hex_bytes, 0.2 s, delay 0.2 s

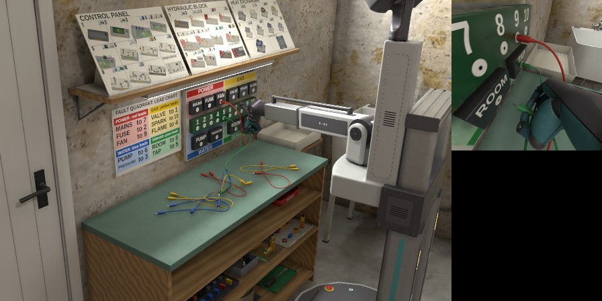R 121 901 2524, -51 85 15, 58 22 78, 0, tips 19 35 105, 19 58 104, 7 33 70, -7 29 65, -17 31 57. Base. Camera 1027, 1 37 93, 100 -2 0

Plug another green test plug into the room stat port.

8077FF801800800800FFF7F07DB81980081E8178018048188008008007FC80080F800800800
